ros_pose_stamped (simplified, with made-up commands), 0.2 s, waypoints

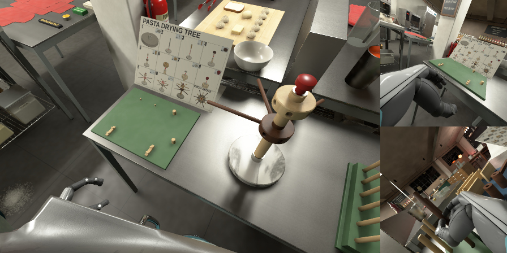R 406 -505 143, 90 43 0, 43 -90 0, 0, tips 18 35 106, 19 56 107, 6 44 68. L 202 324 61, 60 -62 -50, -71 -70 1, 54, tips 15 -12 124, 21 -81 125, 4 -81 125. Base. Camera 113 20 635, 56 16 -81, 27 -96 0
right_pose: {position: {x: 0.4060, y: -0.5046, z: 0.1432}, orientation: {x: -0.690, y: -0.158, z: -0.689, w: 0.155}}
right_gripper: {position: 0.0002}
right_thumb: {thumb_x: 0.0176, thumb_y: 0.0346, thumb_z: 0.1057}
right_index: {index_x: 0.0186, index_y: 0.0559, index_z: 0.1074}
right_middle: {middle_x: 0.0063, middle_y: 0.0437, middle_z: 0.0685}
left_pose: {position: {x: 0.2023, y: 0.3241, z: 0.0613}, orientation: {x: 0.800, y: -0.333, z: 0.460, w: 0.196}}
left_gripper: {position: 0.0539}
left_thumb: {thumb_x: 0.0154, thumb_y: -0.0122, thumb_z: 0.1241}
left_index: {index_x: 0.0211, index_y: -0.0810, index_z: 0.1253}
left_middle: {middle_x: 0.0042, middle_y: -0.0811, middle_z: 0.1249}
base: {forward: 0.0000, left: 0.0000, turn_left: 0.000}

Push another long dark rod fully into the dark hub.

right_pose: {position: {x: 0.4051, y: -0.4981, z: 0.1719}, orientation: {x: -0.690, y: -0.183, z: -0.683, w: 0.155}}
right_gripper: {position: 0.0000}
right_thumb: {thumb_x: 0.0179, thumb_y: 0.0411, thumb_z: 0.1025}
right_index: {index_x: 0.0197, index_y: 0.0493, index_z: 0.1040}
right_middle: {middle_x: 0.0062, middle_y: 0.0437, middle_z: 0.0664}
left_thumb: {thumb_x: 0.0158, thumb_y: -0.0125, thumb_z: 0.1241}
left_middle: {middle_x: 0.0044, middle_y: -0.0815, middle_z: 0.1249}
